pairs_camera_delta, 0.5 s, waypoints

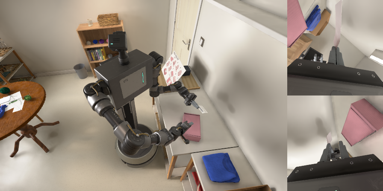R 345 218 1026, 74 -14 66, -38 72 58, 26. L 439 94 1132, 38 63 -68, 36 -77 -52, 0. Base. Camera 1127, -5 -69 -72

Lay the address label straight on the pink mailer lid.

R: position x=+20 y=-6 z=+20 rotation rx=+0.0 ry=-1.4 rz=-3.6 | L: position x=-52 y=+80 z=-21 rotation rx=-0.3 ry=+8.9 rz=+5.8 | base forward=+0 left=+0 turn_left=+0.0
